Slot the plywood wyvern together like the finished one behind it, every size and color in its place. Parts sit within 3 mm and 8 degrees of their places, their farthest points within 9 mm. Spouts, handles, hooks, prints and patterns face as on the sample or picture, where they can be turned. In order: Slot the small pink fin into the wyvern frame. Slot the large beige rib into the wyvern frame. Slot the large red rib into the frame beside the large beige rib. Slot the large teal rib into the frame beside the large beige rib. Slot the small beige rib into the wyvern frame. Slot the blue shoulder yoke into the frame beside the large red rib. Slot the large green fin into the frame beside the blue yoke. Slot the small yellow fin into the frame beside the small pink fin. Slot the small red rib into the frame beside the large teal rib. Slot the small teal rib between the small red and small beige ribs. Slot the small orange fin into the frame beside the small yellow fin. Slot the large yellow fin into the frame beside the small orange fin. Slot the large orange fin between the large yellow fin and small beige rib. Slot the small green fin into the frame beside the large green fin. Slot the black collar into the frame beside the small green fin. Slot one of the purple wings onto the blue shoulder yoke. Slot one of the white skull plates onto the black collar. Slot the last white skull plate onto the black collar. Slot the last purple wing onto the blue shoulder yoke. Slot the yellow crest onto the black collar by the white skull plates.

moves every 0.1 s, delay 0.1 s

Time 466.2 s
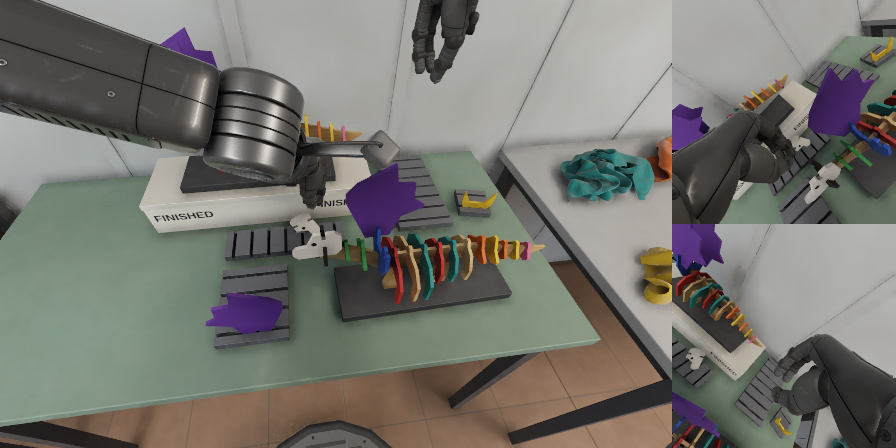C549 R533545360498600506468494595013t515533624i523561626m506561626r490541566l478539560e607521297 L493581332500600505496505400000t515455623i524447625m506445625r490458560l479460554e423501285 E492547

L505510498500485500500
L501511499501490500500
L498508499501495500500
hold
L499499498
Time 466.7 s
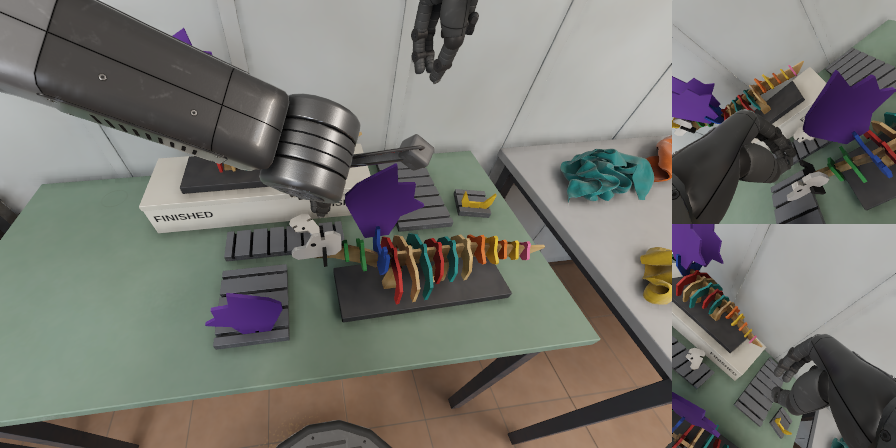C549 R533545360498600506468494595013t515533624i523561626m506561626r490541566l478539560e607521297 L495586331499600506516506401000t515455623i523447625m506445625r490458560l478460555e430502288 E492547

hold
hold
L498495503500505500500t501500500i500501500m500500499
L496491508499510500500t500504501i500497500m500498500r500500502l500500502
L493493515499514500500t500510501i500494500m500495500l500500503
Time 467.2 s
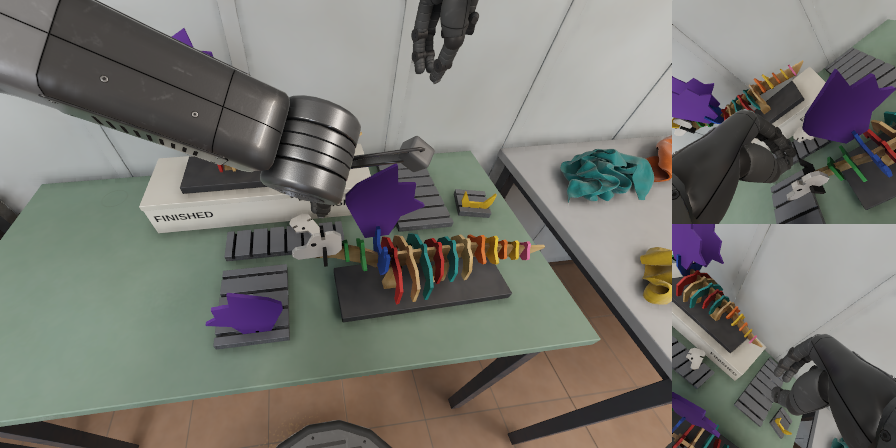C549 R533545360498600506468494595013t515533624i523561626m506561626r490541566l478539560e607521297 L494585332499600506511506401000t515455623i524447626m506445625r490458560l478460555e427502288 E492547

L491499521500517500500t500511501i500493500m500494501e478509500
L490503523500518500500r500500502
L491505523500519499500r500500502l500500501
L491506523500519499500
L490506523500519500500r500500502
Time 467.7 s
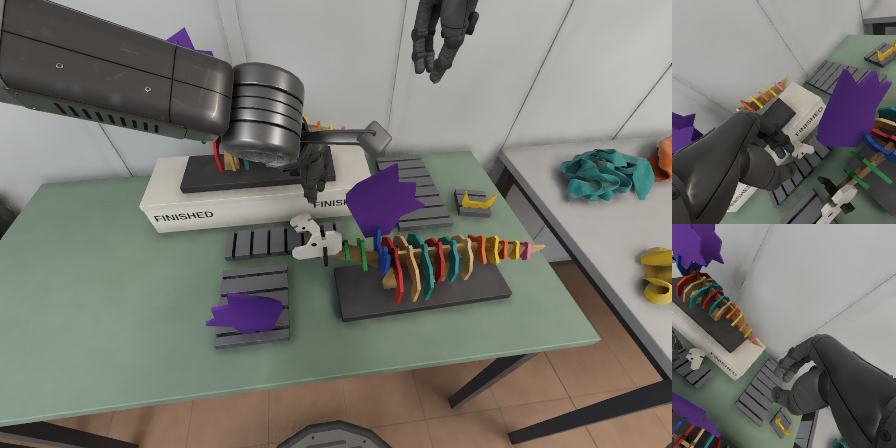C549 R533545360498600506468494595013t515533624i523561626m506561626r490541566l478539560e607521297 L491586344501600505480505402012t515466624i524440626m506439625r490458564l478460558e416510289 E492547

L490506522501519500500r500501501l501501501e486515503
L491508521501518500500r500501501
L491510521500518500500r500501501
L492512520500519500500
L492514518500519499500l500500501
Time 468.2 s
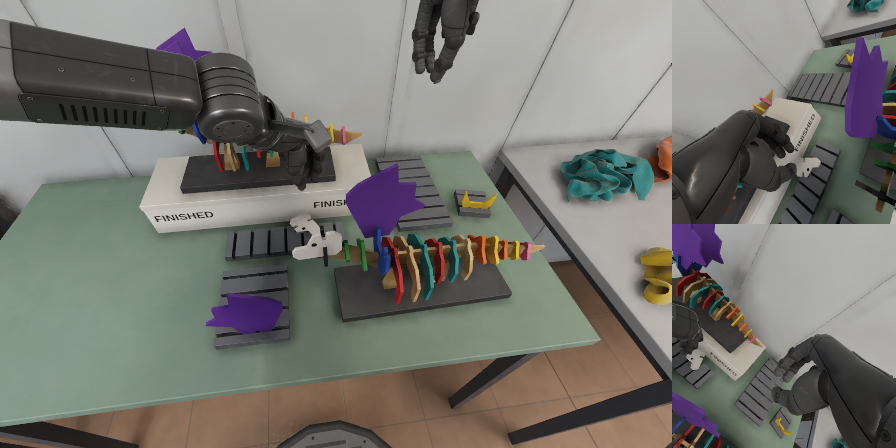C549 R533545360498600506468494595013t515533624i523561626m506561626r490541566l478539560e607521297 L486591356502600504449504414013t515467624i524440626m506439625r490459566l479461559e410520292 E492547

L493517515500518500500
L495517510501516500500
L497515504501513500500
L498509501501508500500
hold
